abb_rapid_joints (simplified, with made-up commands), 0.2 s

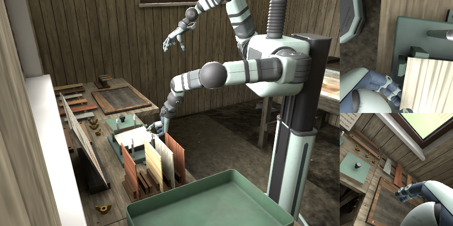R joints 157 -15 -62 117 -60 -17 -10, 437 -354 361, 0 0 -100, 100 0 0, 81, tips 13 -11 103, 20 89 104, 5 90 105, -9 34 56. L joints 92 14 67 85 50 19 151, 591 28 66, 89 -20 -41, 42 1 91, 13, tips 13 -26 105, 20 -52 105, 6 -52 105, -9 -34 55. Torso joints 749. Base. Camera 569 1078 611, -6 -92 -40, -100 8 -3
T_ROB_R: MoveAbsJ [156.6,-14.7,-62.4,117.0,-60.1,-16.9,-9.8], v10, fine, tool0;
T_ROB_R: g_MoveTo 80.6;
T_ROB_R: Set_thumb [12.6,-10.6,103.2];
T_ROB_R: Set_index [19.7,88.9,104.3];
T_ROB_R: Set_middle [5.4,89.6,105.3];
T_ROB_R: Set_ring [-8.6,33.6,55.7];
T_ROB_L: MoveAbsJ [92.0,13.6,67.1,85.5,49.6,19.3,151.0], v10, fine, tool0;
T_ROB_L: g_MoveTo 13.2;
T_ROB_L: Set_thumb [13.1,-26.5,104.6];
T_ROB_L: Set_index [20.1,-52.4,105.4];
T_ROB_L: Set_middle [5.7,-52.2,105.1];
T_ROB_L: Set_ring [-8.6,-33.8,55.4];
Set_torso [748.5];
Set_base [0.0,0.0,0.0];

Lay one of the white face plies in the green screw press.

T_ROB_R: MoveAbsJ [156.6,-14.7,-62.4,117.1,-60.1,-16.9,-9.9], v10, fine, tool0;
T_ROB_R: Set_thumb [12.5,-10.3,103.3];
T_ROB_R: Set_index [19.8,89.0,104.3];
T_ROB_R: Set_middle [5.5,89.6,105.3];
T_ROB_R: Set_ring [-8.7,33.6,56.4];
T_ROB_L: MoveAbsJ [92.5,13.5,67.3,89.2,51.3,21.2,153.4], v100, fine, tool0;
T_ROB_L: g_MoveTo 16.3;
T_ROB_L: Set_thumb [12.1,-24.0,104.6];
T_ROB_L: Set_index [20.1,-55.5,105.5];
T_ROB_L: Set_middle [5.7,-54.7,105.1];
T_ROB_L: Set_ring [-8.6,-33.8,55.5];
